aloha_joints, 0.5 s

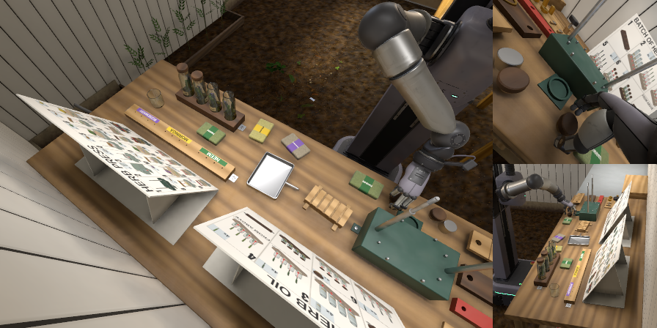R joints 119 20 56 120 63 64 -71, 452 29 26, 0 0 -100, 100 -1 0, 50, tips 12 8 105, 20 70 105, 5 71 105, -8 34 55. Torso joints 660. Base. Camera 897 -183 652, -40 -28 -87, -57 82 0
[2.074, 0.355, 0.984, 2.092, 1.099, 1.114, -1.243, 0.62, 0.012, 0.008, 0.105, 0.020, 0.070, 0.105, 0.005, 0.071, 0.105, -0.008, 0.034, 0.055, 0.660, 0.000, 0.000, 0.000]

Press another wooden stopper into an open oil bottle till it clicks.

[2.074, 0.354, 0.984, 2.092, 1.099, 1.114, -1.241, 0.33, 0.012, 0.021, 0.105, 0.020, 0.058, 0.105, 0.005, 0.059, 0.105, -0.008, 0.034, 0.055, 0.660, 0.000, 0.000, 0.000]
